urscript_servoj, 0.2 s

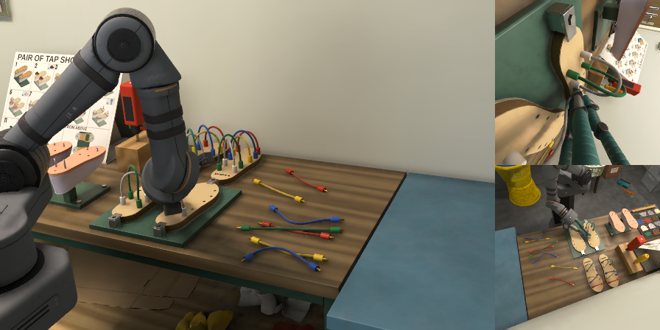R joints -26 85 41 135 57 73 14, 533 16 50, 65 58 -49, -40 81 44, 18. Torso joints 652. Base. Camera -461 -709 598, 82 42 -39, 43 -90 -6
servoj([-0.4622, 1.4791, 0.7148, 2.3554, 1.0031, 1.2668, 0.2512])
rq_move(219)
set_torso([0.652])
set_base([0.000, 0.000, 0.0000])

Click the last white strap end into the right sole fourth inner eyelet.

servoj([-0.4628, 1.4774, 0.7180, 2.3515, 1.0078, 1.2638, 0.2500])
rq_move(254)
set_base([0.000, 0.000, 0.0001])
